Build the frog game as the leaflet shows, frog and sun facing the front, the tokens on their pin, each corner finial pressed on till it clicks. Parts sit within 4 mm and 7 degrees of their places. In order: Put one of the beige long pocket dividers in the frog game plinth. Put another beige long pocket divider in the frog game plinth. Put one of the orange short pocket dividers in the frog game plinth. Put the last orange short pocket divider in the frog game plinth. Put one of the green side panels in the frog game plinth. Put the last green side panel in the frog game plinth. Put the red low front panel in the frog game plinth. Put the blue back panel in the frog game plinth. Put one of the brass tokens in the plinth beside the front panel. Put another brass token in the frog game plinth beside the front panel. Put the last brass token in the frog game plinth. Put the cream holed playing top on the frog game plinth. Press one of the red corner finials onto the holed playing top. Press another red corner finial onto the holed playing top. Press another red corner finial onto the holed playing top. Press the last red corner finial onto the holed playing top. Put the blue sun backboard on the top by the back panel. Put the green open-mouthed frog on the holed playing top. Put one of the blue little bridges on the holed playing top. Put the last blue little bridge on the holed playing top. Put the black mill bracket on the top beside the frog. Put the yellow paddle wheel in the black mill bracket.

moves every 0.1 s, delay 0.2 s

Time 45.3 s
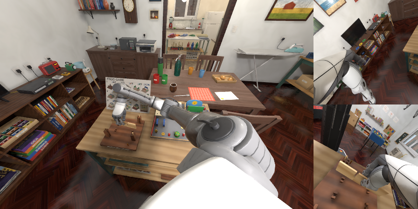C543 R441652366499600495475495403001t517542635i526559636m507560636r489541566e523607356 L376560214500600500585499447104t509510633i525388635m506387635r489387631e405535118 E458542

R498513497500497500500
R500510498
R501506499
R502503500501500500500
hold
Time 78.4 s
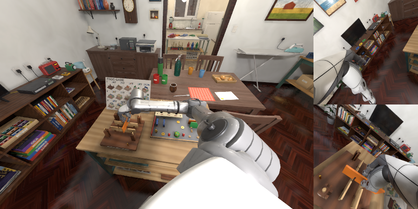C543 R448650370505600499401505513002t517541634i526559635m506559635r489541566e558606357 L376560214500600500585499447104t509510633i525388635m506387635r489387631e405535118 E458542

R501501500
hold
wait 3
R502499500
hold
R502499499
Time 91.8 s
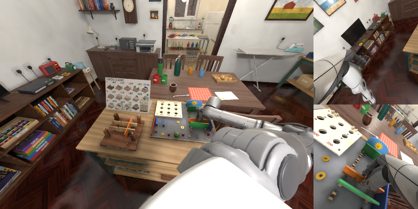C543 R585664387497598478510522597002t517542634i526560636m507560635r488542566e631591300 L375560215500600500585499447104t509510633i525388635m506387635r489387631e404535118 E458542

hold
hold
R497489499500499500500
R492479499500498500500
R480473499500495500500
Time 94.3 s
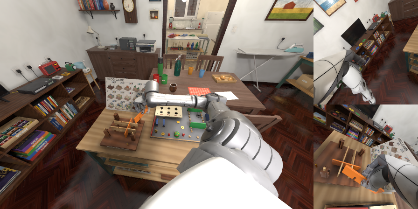C543 R471638378509600496411510545002t517542634i526560636m507560635r488542566e579596356 L376560214500600500585499447104t509510633i525388635m506387635r489387631e404535118 E458542

R448508492501487503500
R455509492501489502500
R462511493501491502500
R468512494500492502500
R474513495500494502500
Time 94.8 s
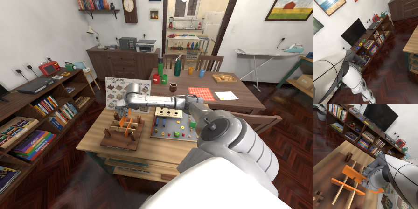C543 R443643374507600498402507521002t517542634i526560636m507560635r488542566e553602360 L376560214500600500585499447104t509510633i525388635m506387635r489387631e405535118 E458542

R482514496500497502500
R488514497500498501500
R494511498
R499507499501500501500
hold
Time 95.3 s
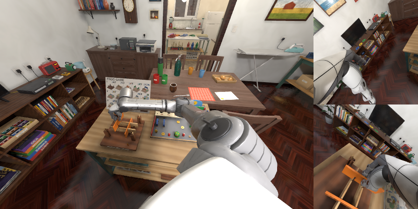C543 R432650372506600498401506513002t517542634i526560636m507560635r488542566e541606359 L376560214500600500585499447104t509510633i525388635m506387635r489387631e405535118 E458542

hold
R501499500
hold
R501500500
R502503500
R502506500500500501500
R502509499
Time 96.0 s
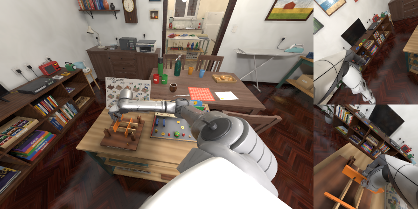C543 R432652372505600499401505513002t517542634i526560636m507560635r488542566e541607358 L376560214501600500585499447104t509510633i525388635m506387635r489387631e405535118 E458542

R502511499
R502511500
R501510500
R501508500
R501507500
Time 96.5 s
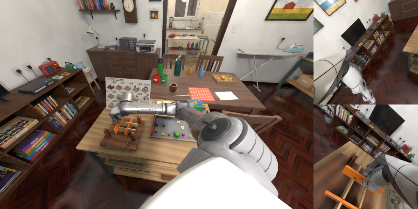C543 R432657372505600499401505513002t517542634i526560636m507560635r488542566e542610356 L376560214501600500585499447104t509510633i525388635m506387635r489387631e405535118 E458542

R501505500
R501503500
R501502500
R501502499
hold
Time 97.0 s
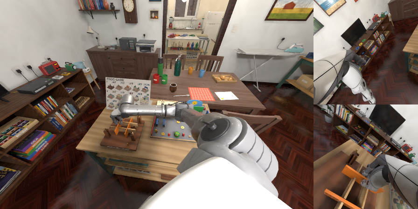C543 R432661372505600499401505513002t517542634i526559636m507560635r488542566e541611355 L376560214500600500585499447104t509510633i525388635m506387635r489387631e405535118 E458542

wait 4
R502499500
hold
hold
hold
R501500500
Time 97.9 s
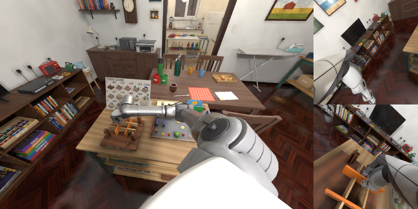C543 R432661372504600499401504513002t517542634i526559636m507560635r488542566e542612355 L376560214501600500585499447104t509510633i525388635m506387635r489387631e405535118 E458542

R500502500
R500504500500500501500
R500505500
R501505500
R501505500
R502505500
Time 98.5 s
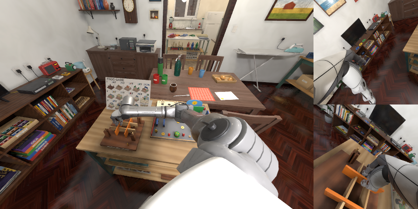C543 R432664372504600499401504513002t517542634i526559636m507560635r488542566e541613354 L376560214501600500585499447104t509510633i525388635m506387635r489387631e405535118 E458542

R502504500
R501503500
R501502500
hold
hold
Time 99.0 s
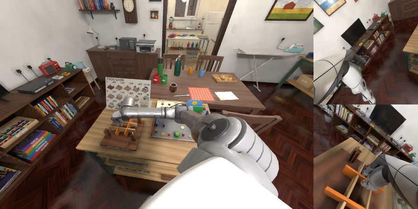C543 R432666372504600499401504513002t517542634i526559636m507560635r488542566e541614354 L376560214501600500585499447104t509510633i525388635m506387635r489387631e405535118 E458542

Rt501506498i499496499m500497499r500499501
Rt500501500i500499500m500499500r500501500
Rt500499500i500501500m500501500r500501500
hold
Rt500499500i500501500m500501500r500499500
Ri500502500m500502500
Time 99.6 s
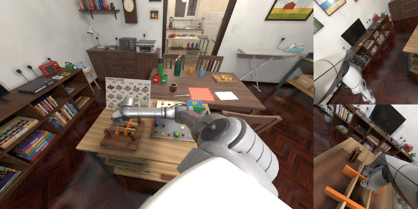C543 R432666372504600499401504513004t517540635i526561637m507561636r488542566e541614354 L376560214501600500585499447104t509510633i525388635m506387635r489387631e405535118 E458542

Rt499495500i500505500m500505500
Rt499492499i499508499m500508499r501501502
Rt499494500m500506500r501502504
Rm500503500
Ri500501500r500501503
hold
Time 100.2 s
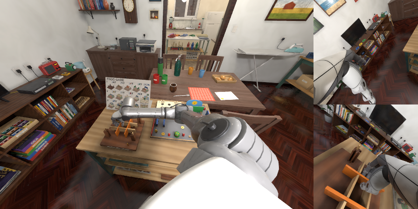C543 R432666372504600499401504513019t516533634i526568636m507568635r489542568e541614353 L376560214501600500585499447104t509510633i525388635m506387635r489387631e405535118 E458542

hold
hold
R503489500500501500500
R507479501500502500500
R518471505500504500500
R529468508500507500500
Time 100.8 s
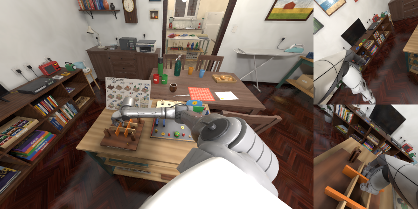C543 R432665372504600499401504514020t516532635i526569636m507569635r489543571e542613354 L376560214501600500585499447104t509510633i525388635m506387635r489387631e405535118 E458542

R542470512500510500500
R551474515500512500500
R555480517500514500500
R556485518500515500500
R557488517499516500500
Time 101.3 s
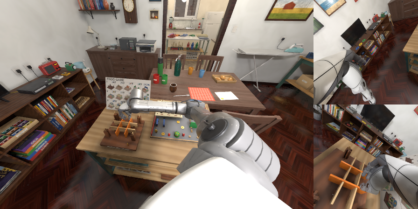C543 R446651377503600499403503526020t516533635i526569636m507569635r489543571e559607356 L376560214501600500585499447104t509510633i525388635m506387635r489387631e405535118 E458542

R558490517499516500500
R558493517500517500500
R558495517500518500500
R558496517500518499500
R558497518500518499500
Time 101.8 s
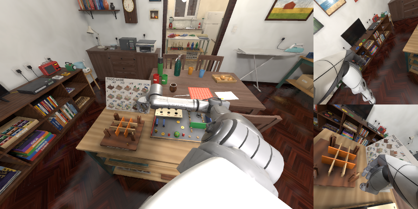C543 R479643388501600498417502556020t516533635i526569636m507569635r489543571e585600351 L376560214501600500585499447104t509510633i525388635m506387635r489387631e404535118 E458542

R559499518501519499500
R559500517501519500500
R559501517501519500500
R559501517500519499500
R558502517500518499500
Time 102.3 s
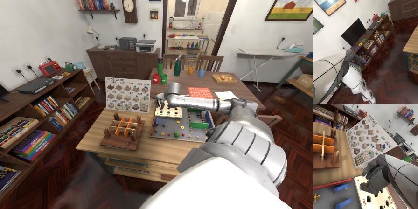C543 R510642398500600498441501580020t516533635i526569636m507569635r489543571e606592339 L376560214501600500585499447104t509510633i525388635m506387635r489387631e404535118 E458542

R558504518501518499500
R558505517501518499500
R559506517501517499500
R559507517501516499500
R558508517501516499500
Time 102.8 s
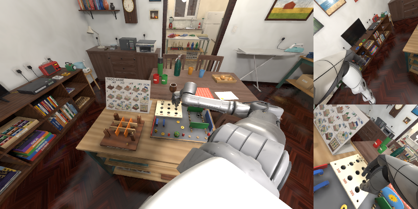C543 R541644408499600499471501596020t516533635i526569636m507569635r489543571e618588328 L375560215501600500585499447104t509510633i525388635m506387635r489387631e404535118 E458542

R558509517501515499500e508500487
R556511516500514499500e506500490
R550512514501512499500e503503493
R545513512501510499500e501505495
R536513509501507499500
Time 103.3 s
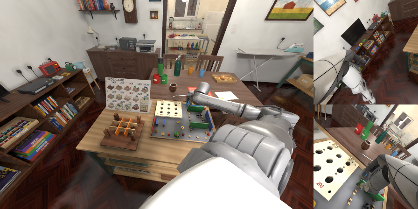C543 R572648418499600499498501600020t516533635i526569636m507569635r489543571e623588320 L375560215500600500585499447104t509510633i525388635m506387635r489387631e404535118 E458542

R527513506501505499500
R516512504
R508509502500501500500
R503504500
hold
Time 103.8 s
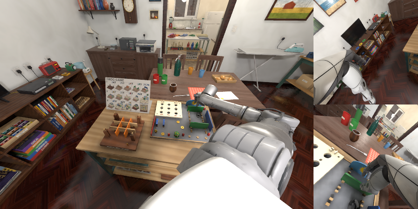C543 R588656423500600500510500600020t516533635i526569636m507569635r489543571e623591318 L375560215500600500585499447104t509510633i525388635m506387635r489387631e404535118 E458542

hold
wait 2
R500499498
hold
hold
R500499499
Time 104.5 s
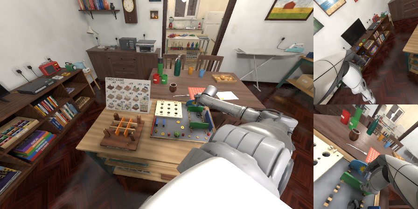C543 R589657423500600500510500599020t516533635i526569636m507569635r489543571e623592318 L375560215500600500585499447104t509510633i525388635m506387635r489387631e404535118 E458542

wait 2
R500504498501500500500
R500509498
R500511498
R500511499
R500510499
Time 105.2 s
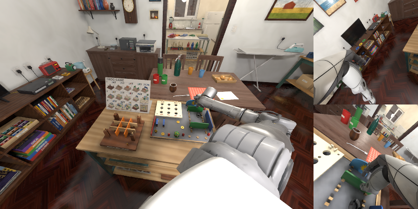C543 R589660423500600500510500599020t516533635i526569636m507569635r489543571e622593317 L375560215500600500585499447104t509510633i525388635m506387635r489387631e404535118 E458542

R500509499
R501506499
R501503499
hold
R500500498
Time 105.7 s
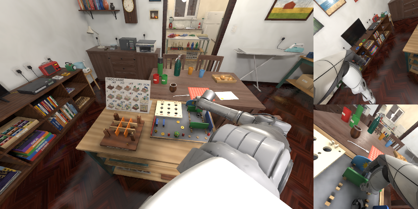C543 R589665423500600500510500599020t516533635i526569636m507569635r489543571e620597317 L375560215500600500585499447104t509510633i525388635m506387635r489387631e404535118 E458542

hold
hold
Rt500503500i500498500m500498500
Rt501506500i500494500m500495500
Rm500495500
Rt501505500i500494500m500495500
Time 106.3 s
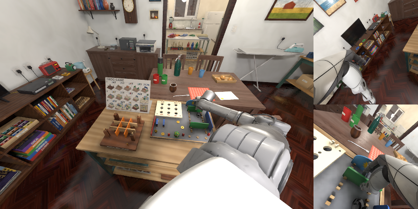C543 R589665423500600500510500599018t516534635i526568636m507568635r489543571e620598317 L375560215500600500585499447104t509510633i525388635m506387635r489387631e404535118 E458542

Rt501505500i500494500m500495500
Rt501505500i500494500m500495500
Rt501505500i500493500m500495500
Rt500502499i499497499m500499499
Rt501508497i499496498m500498498r500500499
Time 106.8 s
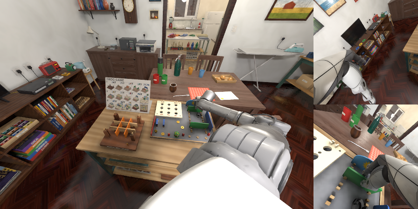C543 R589665423500600500510500599003t517540635i526560636m507560636r489543571e620598317 L375560215500600500585499447104t509510633i525388635m506387635r489387631e404535118 E458542

Rt502514495i498494496m500495497r500500497
Rt502519493i499494496m499494497
Rt502517494m499495498r500500497
Rt502517495i498491497m499493498r500500497
Rt502516495m500493497r500500497
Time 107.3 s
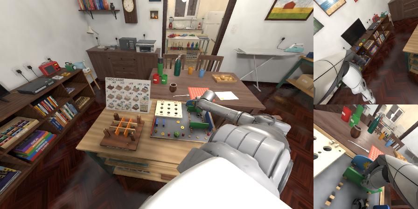C543 R589665423500600500510500599001t517542634i526559636m507559635r489543568e620598317 L375560215500600500585499447104t509510633i525388635m506387635r489387631e404535118 E458542

Rt502516495i497490497r500500497
Rr500498500
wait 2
Rr500499501
Rr500499501
Rr500499501
hold
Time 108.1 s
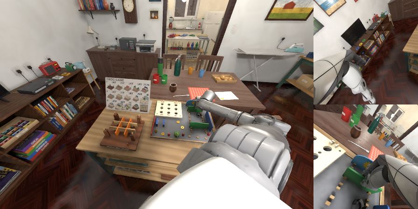C543 R589665423500600500510500599001t517541635i526559636m507559635r489541567e620598317 L375560215500600500585499447104t509510633i525388635m506387635r489387631e404535118 E458542

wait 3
R501495499
R500491499
R500486499
R500483499
R500484499
R500489499
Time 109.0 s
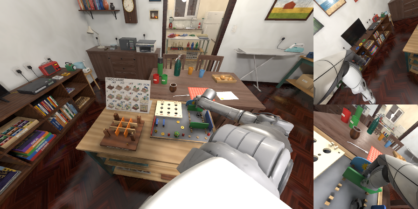C543 R589661423500600501510500599001t517541635i526559636m507559635r489540567e621596317 L375560215500600500585499447104t509510633i525388635m506387635r489387631e404535118 E458542

R500495499
hold
hold
R498490498500499500500
R493480496500498500500
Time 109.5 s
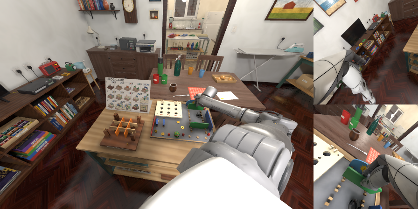C543 R589658423500600500510500599001t517541635i526559636m507559635r489540567e622593317 L375560215500600500585499447104t509510633i525388635m506387635r489387631e404535118 E458542

R482474491500495500500
R471472486500491500500e507481501
R461473482500488500500e506481502
R453477479500485501500e504482504
R449480478499482501500e501485507
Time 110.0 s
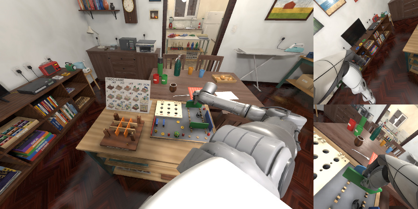C543 R579647419500600501500499600001t517541635i526559636m507559635r489540567e625587317 L375560215500600500585499447104t509510633i525388635m506387635r489387631e404535118 E458542

R449484477499481501500e499487509
R448486477499480502500
R447488477499479502500
R446489477499478502500
R447491476499478501500
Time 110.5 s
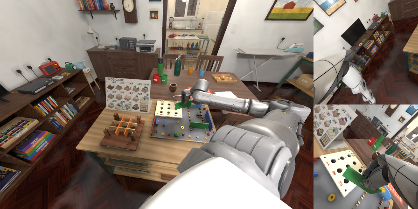C543 R552638407499600500467499594001t517541635i526559636m507559635r489540567e626579321 L375560215500600500585499447104t509510633i525388635m506387635r489387631e404535118 E458542

R447492476499478501500
R446492477498477502500
R446493477498477502500
R447495477499478502500
R446496476499478501500
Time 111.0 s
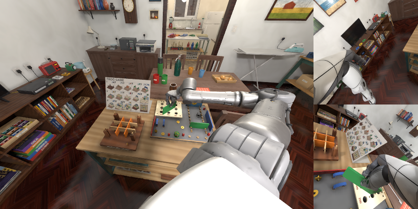C543 R523634394499600498432501573001t517541635i526559636m507559635r489540567e619574332 L375560215500600500585499447104t509510633i525388635m506387635r489387631e404535118 E458542

R446497477499478501500
R447498477499479502500
R448499477499481502500
R451501478499483501500
R455502480499486501500
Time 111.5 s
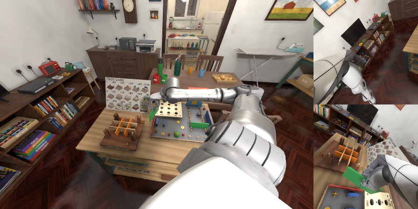C543 R494633381499600496409501541001t517541635i526559636m507559635r489540567e604578347 L376560215500600500585499447104t509510633i525388635m506387635r489387631e404535118 E458542

R460503482499488501500
R465504485499490501500
R471506487500492501500
R476507489500494501500
R482508492500496501500
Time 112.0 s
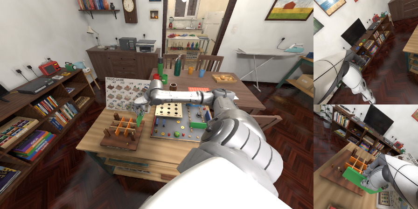C543 R472635371500600494402501518001t517541635i526559636m507559635r489540567e585589356 L376560214500600500585499447104t509510633i525388635m506387635r489387631e404535118 E458542

R488508494
R494507496
R498505498
R500503499
hold
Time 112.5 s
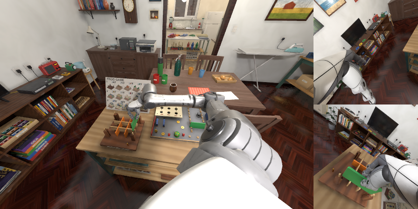C543 R465640368500600494401501513001t517541635i526559636m507559635r489540567e577595357 L376560214500600500585499447104t509510633i525388635m506387635r489387631e404535118 E458542

hold
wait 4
R502499500
hold
hold
hold
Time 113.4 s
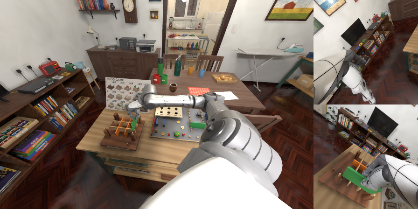C543 R465640368500600494401501513001t517541635i526559636m507559635r489540567e577596357 L376560214500600500585499447104t509510633i525388635m506387635r489387631e404535118 E458542

R501503499
R501506499500499499500
R501507499
R501507500500500500500
R501506501
R501504502
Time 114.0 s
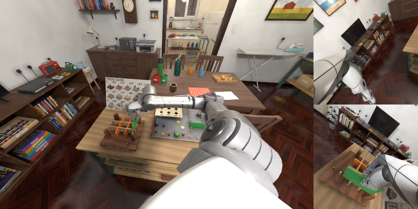C543 R465643368501600494401501512001t517541635i526559636m507559635r489540567e576597356 L376560214500600500585499447104t509510633i525388635m506387635r489387631e404535118 E458542

R501504501502500500500
R501505498504500500500
R501507497505500499500
R500509497505500499500
hold
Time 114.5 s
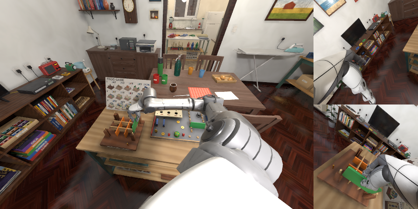C543 R465646368501600497401501513001t517541635i526559636m507559635r489540567e577599355 L376560214500600500585499447104t509510633i525388635m506387635r489387631e404535118 E458542

R501502499
hold
hold
R501508499
R501518499
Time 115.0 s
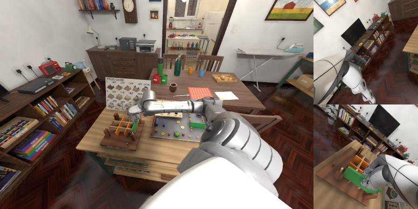C543 R464649368502600501401501513001t517541635i526559636m507559635r489540567e576601354 L376560214500600500585499447104t509510633i525388635m506387635r489387631e404535118 E458542

R501523499
R501521499
R502517499
R501512499
R501507500
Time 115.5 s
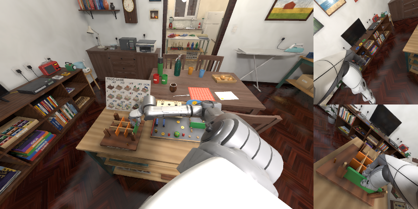C543 R465659367502600501401502513001t517541635i526559636m507559635r489540567e576606352 L376560214500600500585499447104t509510633i525388635m506387635r489387631e404535118 E458542

R501504500
hold
hold
R501502500
hold
Rt502512496i498493497m499495497r500499501
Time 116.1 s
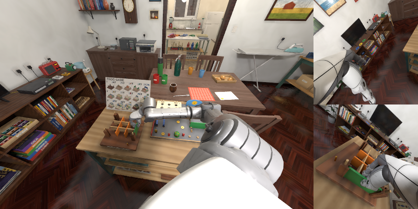C543 R464661368501600501401501513001t517541635i526559636m507559635r489540567e575608351 L376560214500600500585499447104t509510633i525388635m506387635r489387631e404535118 E458542

Rt501504499i499498499m500498499
Rt500499500i500501500m500501500r500501500
Rr500501499
Ri500501500m500501500
Rt500499500i500501500m500501500
Rt500497500i500503500m500503500
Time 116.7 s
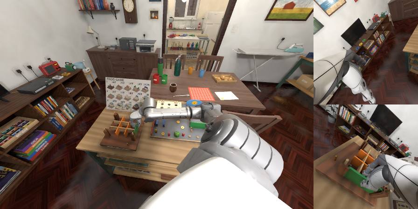C543 R465662368502600501401501513004t517539635i526560636m507560635r489541567e575608351 L376560214501600500585499447104t509510633i525388635m506387635r489387631e404535118 E458542

Rt499494499i500507499m500507500r500501502
Rt499493499i500509499m500509500r500502503
Rt499495499i500506499m500506500r500502503
Rt500498500m500502500r500502502
hold
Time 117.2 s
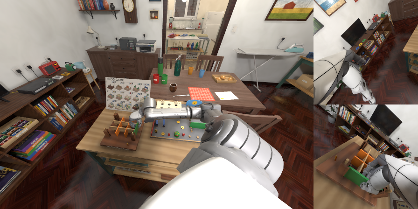C543 R465662367502600501401501513019t516533634i526568635m507568635r489542569e575608350 L376560214500600500585499447104t509510633i525388635m506387635r489387631e404535118 E458542

Rr500501501
Rr500500501
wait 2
R503489500500501500500
R507479503500502500500
R517472509500505500500
R527469514500509500500
